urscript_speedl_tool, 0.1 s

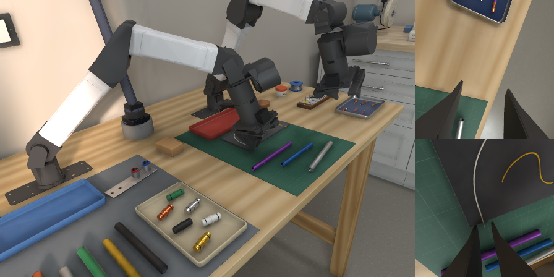R 96 401 701, 36 93 -1, 70 -26 66, 18. L 374 307 787, 34 94 7, 77 -23 -59, 55. Camera 417, -3 47 88, 100 7 0

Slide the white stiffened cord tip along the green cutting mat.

speedl(in_tool([0.000, 0.000, 0.000, -0.02, -0.02, 0.00]), a=5) # right
rq_move(194) # right
speedl(in_tool([0.000, 0.000, 0.000, 0.00, 0.00, 0.00]), a=5) # left
rq_move(68) # left
